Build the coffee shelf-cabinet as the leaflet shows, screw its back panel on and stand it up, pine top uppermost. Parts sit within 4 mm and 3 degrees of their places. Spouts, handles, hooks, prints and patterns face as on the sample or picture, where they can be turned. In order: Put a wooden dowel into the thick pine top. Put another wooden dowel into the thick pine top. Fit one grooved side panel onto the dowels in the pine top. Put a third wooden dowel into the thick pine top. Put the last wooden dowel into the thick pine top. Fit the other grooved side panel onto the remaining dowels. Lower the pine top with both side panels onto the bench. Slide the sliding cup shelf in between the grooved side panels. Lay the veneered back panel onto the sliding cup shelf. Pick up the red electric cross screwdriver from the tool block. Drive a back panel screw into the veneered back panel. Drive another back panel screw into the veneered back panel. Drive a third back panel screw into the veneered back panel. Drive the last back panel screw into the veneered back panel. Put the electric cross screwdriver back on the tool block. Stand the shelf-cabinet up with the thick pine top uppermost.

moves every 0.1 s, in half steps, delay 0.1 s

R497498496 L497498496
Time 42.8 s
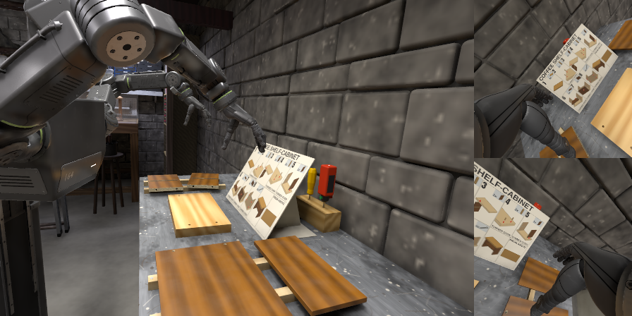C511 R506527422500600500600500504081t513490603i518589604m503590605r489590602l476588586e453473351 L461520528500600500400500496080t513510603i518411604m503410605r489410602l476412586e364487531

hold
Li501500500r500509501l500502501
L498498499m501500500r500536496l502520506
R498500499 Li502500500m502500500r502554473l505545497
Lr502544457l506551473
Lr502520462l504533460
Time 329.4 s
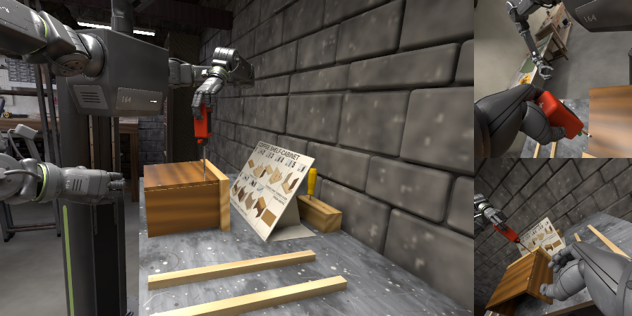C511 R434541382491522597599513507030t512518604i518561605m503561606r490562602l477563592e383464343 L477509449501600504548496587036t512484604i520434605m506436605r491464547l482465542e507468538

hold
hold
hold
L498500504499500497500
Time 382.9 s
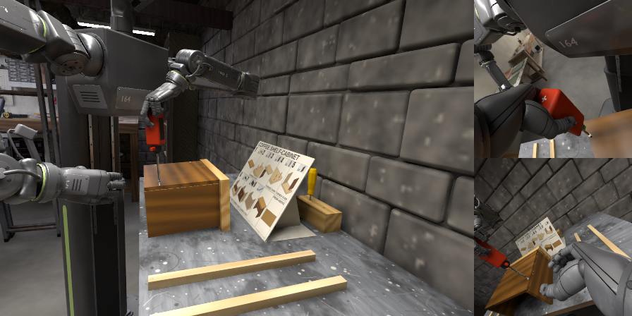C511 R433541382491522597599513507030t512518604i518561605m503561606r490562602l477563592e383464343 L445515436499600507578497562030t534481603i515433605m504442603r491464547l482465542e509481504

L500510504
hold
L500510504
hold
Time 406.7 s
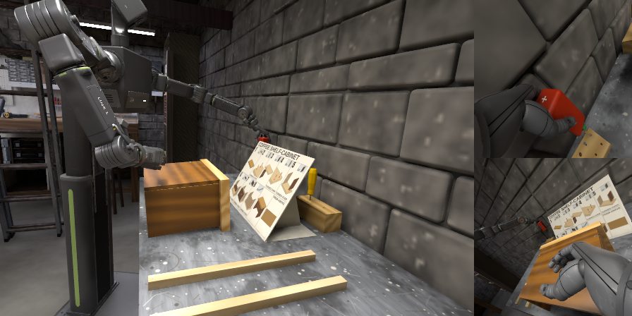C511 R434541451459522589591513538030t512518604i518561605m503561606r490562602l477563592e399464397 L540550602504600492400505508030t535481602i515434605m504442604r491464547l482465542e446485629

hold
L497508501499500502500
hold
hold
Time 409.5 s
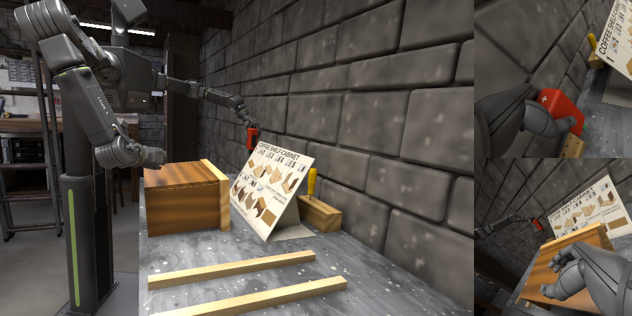C511 R434541451459522589591513539030t512518604i518561605m503561606r490562602l477563592e399464397 L522536584503600492404505529030t535481602i515434605m504442604r491464547l482465542e439479637

L394450413500542500500
L395446416502542501500
L396440418502544501500e491476509
L397436421502546501500
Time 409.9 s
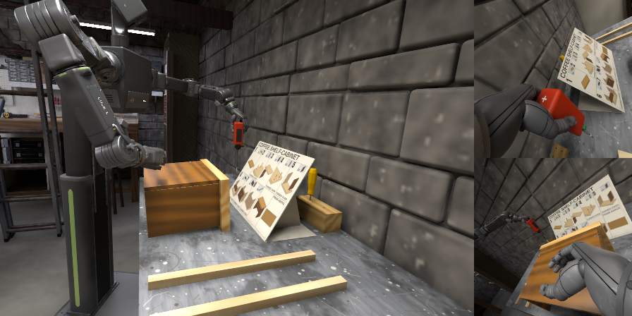C511 R434541451459522589591513539030t512518604i518561605m503561606r490562602l477563592e399464397 L504528569502600493414505551030t535481602i515434605m504442604r491464547l482465542e434476640

L397432421500548500500
L398430424500550500500
L400428423500552500500
L401428421502556501500
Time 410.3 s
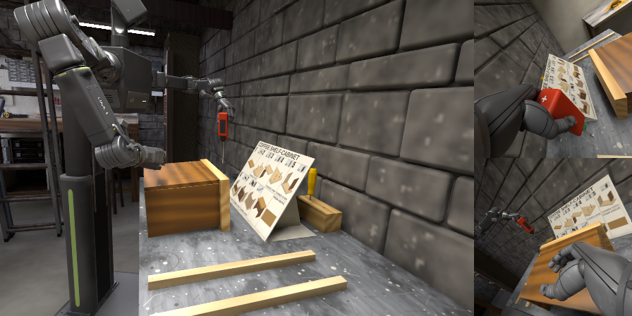C511 R434541451459522589591513539030t512518604i518561605m503561606r490562602l477563592e399464397 L487517555501600494432505573030t535481602i515434605m504442604r491464547l482465542e434472641

L403430418502560501500
L406436412502562501500e548468460
L411446404502566501500e563470445
L415456395502568501500e575472426
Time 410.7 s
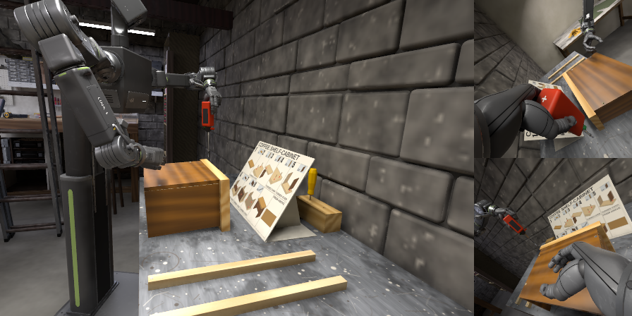C511 R434541451459522589591513539030t512518604i518561605m503561606r490562602l477563592e399464397 L471506541499600496461503592030t535481602i515434605m504442604r491464547l482465542e439468637

L425474389500566500500e580482411
L438492391500562500500e579492401
L453504408500550500500
L466508430500536500500
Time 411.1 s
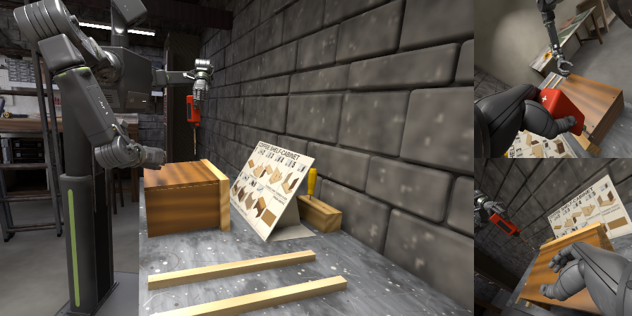C511 R434541451459522589591513538030t512518604i518561605m503561606r490562602l477563592e399464397 L459502523498600498498502600030t535481602i515434605m504442604r491464547l482465542e452464623

L480506460500520500500
hold
hold
hold
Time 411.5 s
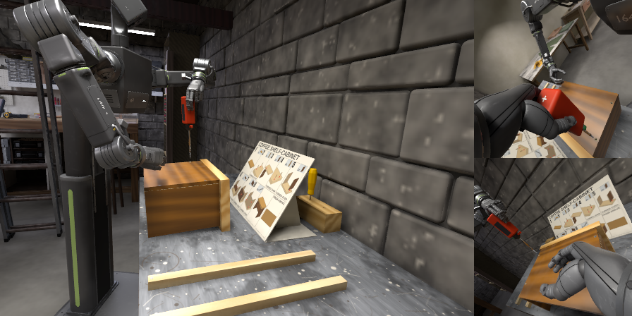C511 R434541451459522589591513538030t512518604i518561605m503561606r490562602l477563592e399464397 L456504515498600499510501599030t535481602i515434605m504442604r491464547l482465542e458465613

hold
hold
hold
hold
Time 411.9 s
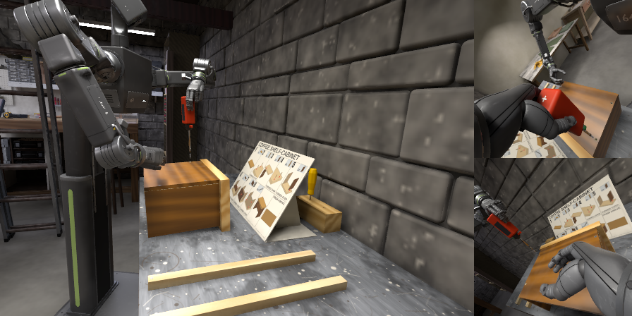C511 R434541451459522589591513538030t512518604i518561605m503561606r490562602l477563592e399464397 L456504515498600499510502599030t535481602i515434605m504442604r491464547l482465542e458465613

L498498504
hold
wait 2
L497504505
L497512510
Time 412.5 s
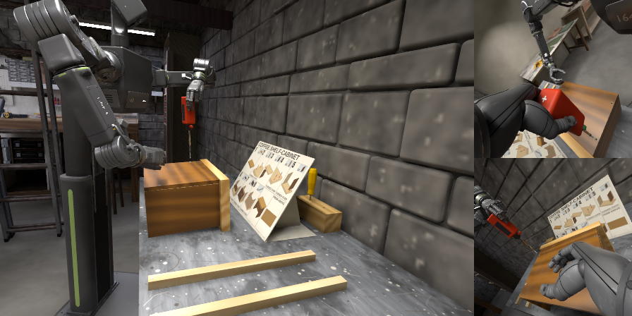C511 R434541451459522589591513538030t512518604i518561605m503561606r490562602l477563592e399464397 L456504515498600499510502599030t535481602i515434605m504442604r491464547l482465542e458465613

L497514510
L496510507
L498506504
hold
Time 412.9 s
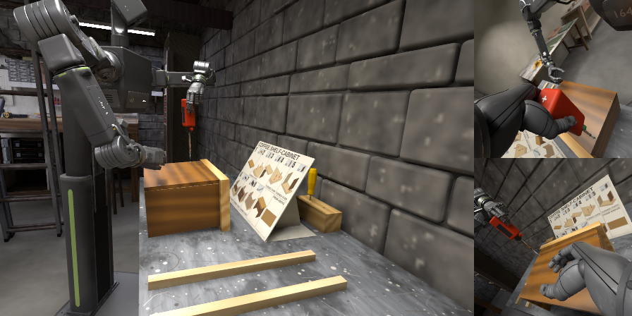C511 R434541451459522589591513538030t512518604i518561605m503561606r490562602l477563592e399464397 L456507516498600499510502599030t535481602i515434605m504442604r491464547l482465542e458466614

hold
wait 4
L495496504
hold
hold
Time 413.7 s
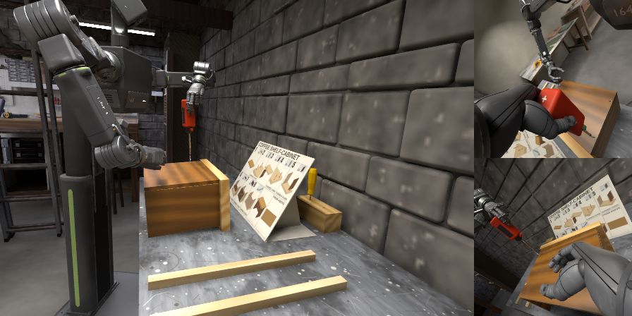C511 R434541451459522589591513538030t512518604i518561605m503561606r490562602l477563592e399464397 L456507516498600499510502599030t535481602i515434605m504442604r491464547l482465542e458467614

hold
L499498502
hold
L499500502
L497500501
L497502501
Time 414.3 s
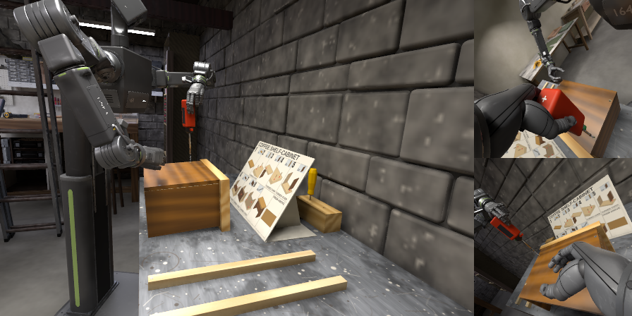C511 R434541451459522589591513538030t512518604i518561605m503561606r490562602l477563592e399464397 L456507516498600499510502599030t535481602i515434605m504442604r491464547l482465542e458467614

L497502501
L498504504t494472490i501516497m500510496
L498506504
L498506504
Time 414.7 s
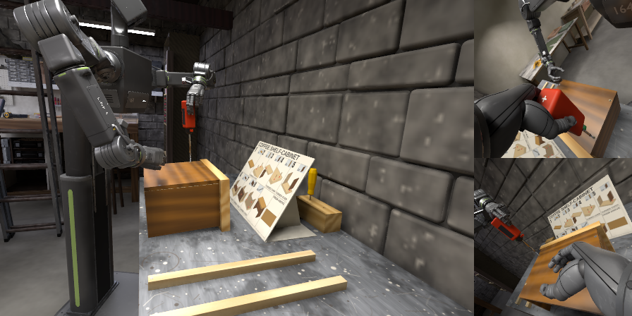C511 R434541451459522589591513538030t512518604i518561605m503561606r490562602l477563592e399464397 L456508516498600499510502599030t535481602i515434605m504442604r491464547l482465542e458467614

L498506504
L498506504
hold
hold
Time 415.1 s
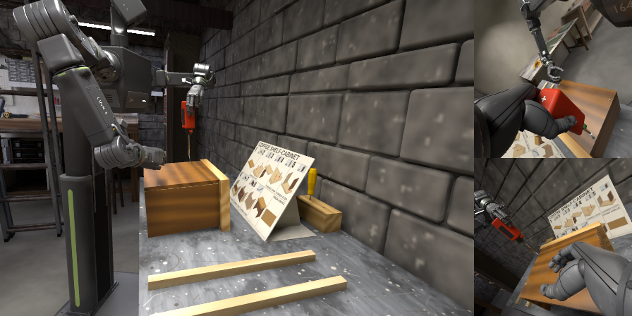C511 R434541451459522589591513538030t512518604i518561605m503561606r490562602l477563592e399464397 L456509516498600498510502599029t536481602i515434605m504443603r491464547l482465542e458468614

hold
L499494502
L497484501
L495470502
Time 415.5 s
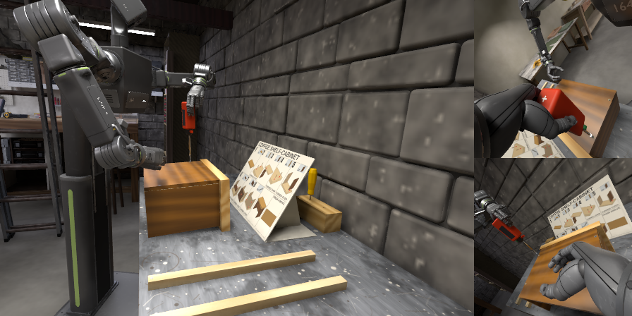C511 R435541451459522589591513538030t512518604i518561605m503561606r490562602l477563592e399464397 L457509516497600499510502599029t536481602i515434605m504443603r491464547l482465542e458468614

L492468503
L492476503
L496486503
hold
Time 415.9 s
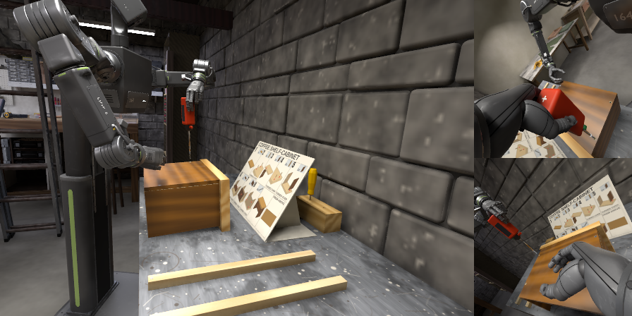C511 R434541451459522589591513538030t512518604i518561605m503561606r490562602l477563592e399464397 L456504516498600498510502599029t536481602i515434605m504443603r491464547l482465542e458466614

hold
hold
hold
L496502503
L497508501497500501500
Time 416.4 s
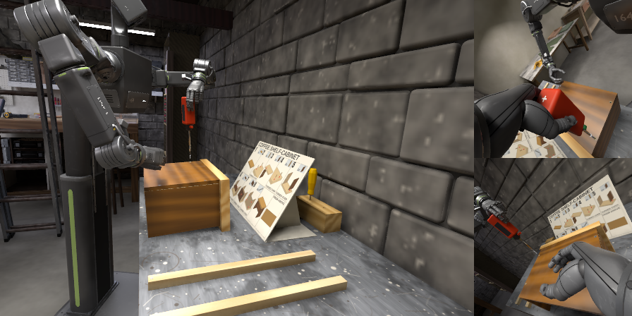C511 R435541451459522589591513538030t512518604i518561605m503561606r490562602l477563592e399464397 L456504516498600499510502599029t536481602i515434605m504443603r491464547l482465542e458466614

L499510502
L499510502
hold
L498502504
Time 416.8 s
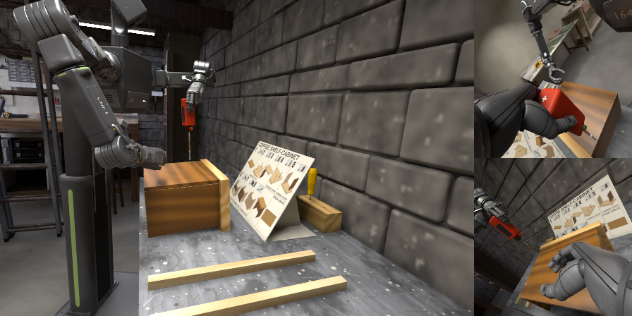C511 R434541451459522589591513538030t512518604i518561605m503561606r490562602l477563592e399464397 L456506516497600498510503599029t536481602i515434605m504443603r491464547l482465542e458467614

hold
hold
hold
L497498501501500498500
Le501492498
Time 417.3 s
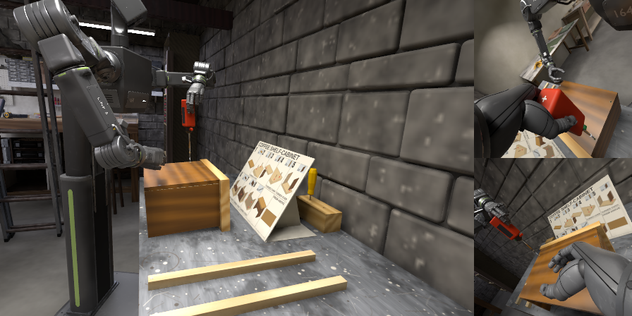C511 R434541451459522589591513538030t512518604i518561605m503561606r490562602l477563592e399464397 L456507516497600498510503599029t536481602i515434605m504443603r491464547l482465542e458468614

hold
hold
hold
L498498504
hold
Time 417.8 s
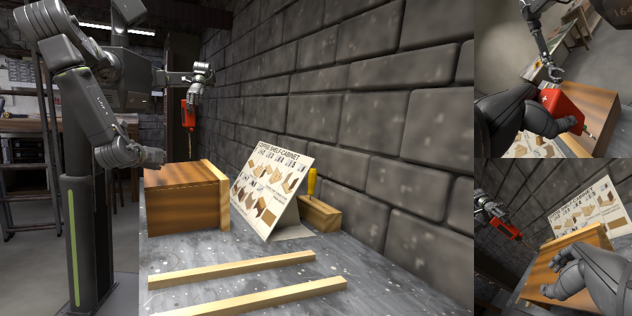C511 R434541451459522589591513538030t512518604i518561605m503561606r490562602l477563592e399464397 L456507516498600498510502599029t536481602i515434605m504443603r491464547l482465542e458466614

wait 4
L498498504
hold
L498500504
L499502502
L499504502
L499506502
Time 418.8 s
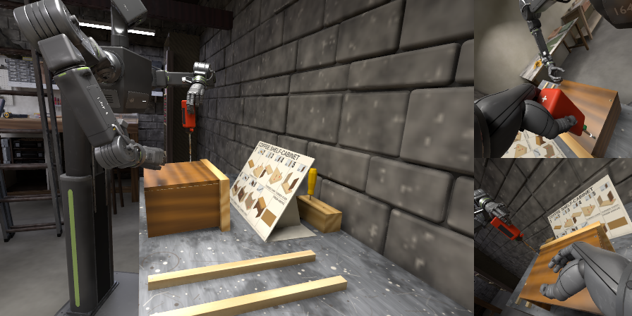C511 R434541451459522589591513538030t512518604i518561605m503561606r490562602l477563592e399464397 L457508516498600498510502599029t536481602i515434605m504443603r491464547l482465542e458467614

L496506503
L496506503
hold
hold
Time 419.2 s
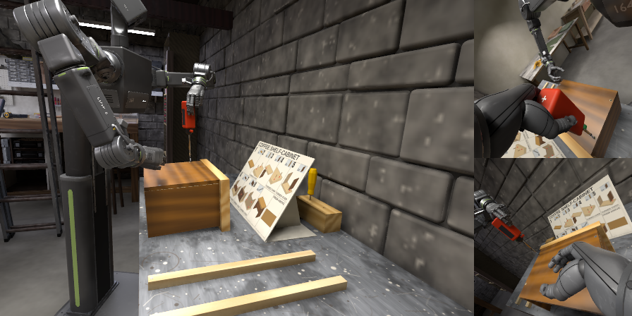C511 R434541451459522589591513538030t512518604i518561605m503561606r490562602l477563592e399464397 L456509516498600498510502599029t536481602i515434605m504443603r491464547l482465542e458467614

hold
hold
hold
L498492504
